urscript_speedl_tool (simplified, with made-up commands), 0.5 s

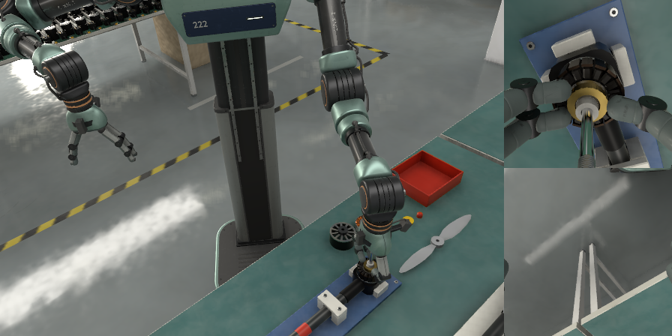R -431 574 782, 0 100 0, 100 0 4, 126, tips 0 -75 146, 12 74 147, -12 74 147. L 202 795 568, 0 100 1, 23 1 -97, 25, tips 0 22 130, 12 -20 130, -12 -20 130. Base. Camera 868, -6 64 77, 100 10 0

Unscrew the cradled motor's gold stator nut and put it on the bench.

right: speedl(in_tool([0.000, 0.000, 0.000, 0.00, 0.00, 0.00]), a=5)
right: rq_move(0)
right: set_thumb([0.000, 0.000, 0.000])
right: set_index([0.000, 0.000, 0.000])
right: set_middle([0.000, 0.000, 0.000])
left: speedl(in_tool([-0.001, -0.001, 0.000, -0.01, -0.02, -0.77]), a=5)
left: rq_move(210)
left: set_thumb([0.000, -0.004, -0.002])
left: set_index([0.000, 0.004, 0.000])
left: set_middle([0.000, 0.005, 0.001])
set_base([0.000, 0.000, 0.000])
